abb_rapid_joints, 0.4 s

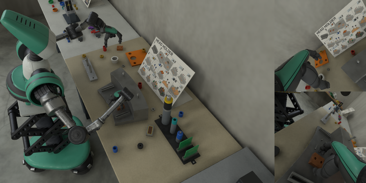R joints 38 61 -7 102 102 -98 -66, 461 -316 59, 2 -1 -100, -1 100 -1, 52, tips 15 13 124, 23 81 125, 7 81 125, -10 41 66, -21 39 59. L joints 107 8 -52 87 48 -115 59, 560 -21 300, 0 0 -100, -100 -4 0, 81, tips 15 2 124, 24 -92 125, 6 -96 125, -10 -40 66, -21 -39 60. Torso joints 142. Base. Camera 166 -1176 1168, 30 61 -74, 90 -44 -1
T_ROB_R: MoveAbsJ [38.0,61.2,-7.2,102.5,101.6,-98.1,-65.7], vmax, fine, tool0;
T_ROB_R: g_MoveTo 52.3;
T_ROB_R: Set_thumb [15.5,13.3,124.3];
T_ROB_R: Set_index [23.4,80.6,125.5];
T_ROB_R: Set_middle [6.7,80.6,125.4];
T_ROB_R: Set_ring [-9.9,40.6,65.8];
T_ROB_R: Set_little [-21.3,39.1,59.3];
T_ROB_L: MoveAbsJ [106.7,7.9,-51.9,86.8,48.0,-115.2,59.0], vmax, fine, tool0;
T_ROB_L: g_MoveTo 81.3;
T_ROB_L: Set_thumb [15.3,2.3,124.3];
T_ROB_L: Set_index [23.9,-91.8,125.3];
T_ROB_L: Set_middle [5.9,-96.2,125.3];
T_ROB_L: Set_ring [-10.0,-40.3,66.3];
T_ROB_L: Set_little [-21.0,-39.0,60.2];
Set_torso [141.9];
Set_base [0.0,0.0,0.0];

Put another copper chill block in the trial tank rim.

T_ROB_R: MoveAbsJ [47.4,63.0,-10.0,101.5,105.3,-101.3,-60.4], vmax, fine, tool0;
T_ROB_R: g_MoveTo 52.4;
T_ROB_R: Set_thumb [15.4,13.6,124.3];
T_ROB_R: Set_index [23.3,80.5,125.5];
T_ROB_R: Set_middle [6.6,81.4,125.4];
T_ROB_R: Set_ring [-9.9,40.7,65.9];
T_ROB_R: Set_little [-21.1,39.1,59.3];
T_ROB_L: MoveAbsJ [105.1,23.2,-59.0,99.5,54.1,-115.0,71.4], vmax, fine, tool0;
T_ROB_L: g_MoveTo 61.6;
T_ROB_L: Set_thumb [15.3,-9.0,124.3];
T_ROB_L: Set_index [23.7,-84.0,125.2];
T_ROB_L: Set_middle [5.9,-84.8,125.3];
T_ROB_L: Set_ring [-10.1,-40.6,66.5];
T_ROB_L: Set_little [-20.6,-39.1,60.0];
